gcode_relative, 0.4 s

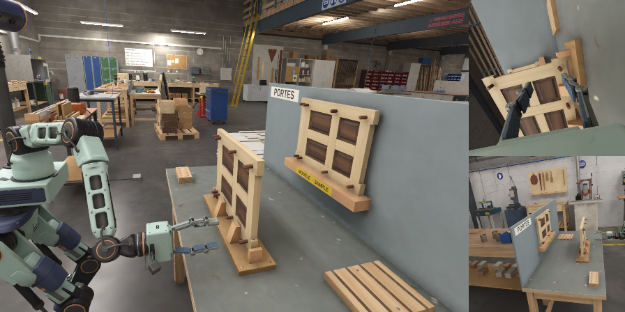R 622 -482 107, 100 0 0, 0 0 -100, 70. Base. Camera 463 -1147 564, 30 91 -30, 95 -30 4

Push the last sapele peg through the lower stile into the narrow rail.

M2
